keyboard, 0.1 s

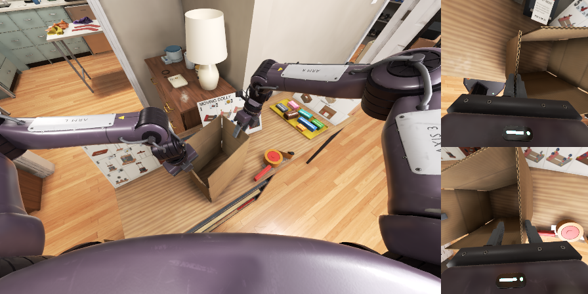R 85 508 445, -28 96 -10, 72 28 63, 45. L -127 534 282, 10 97 20, 74 -21 64, 3. Base. Head 0 54. Camera 811, 0 81 58, 100 0 0

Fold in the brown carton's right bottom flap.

R> a8 f5 s7 k4 q2 x1 L> r1 s1 q1 x2
